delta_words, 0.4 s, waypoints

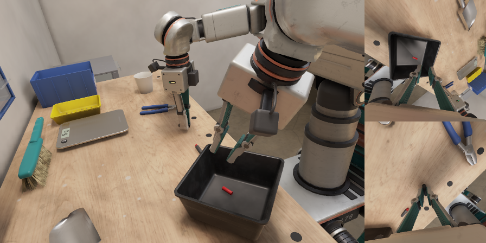R -33 373 645, 0 100 0, 35 0 93, 11. L 49 264 354, -30 89 34, -80 -43 41, 22. Camera 404, -5 50 87, 99 11 0

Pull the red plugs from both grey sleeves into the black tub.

R down 12 open 17 L right 0
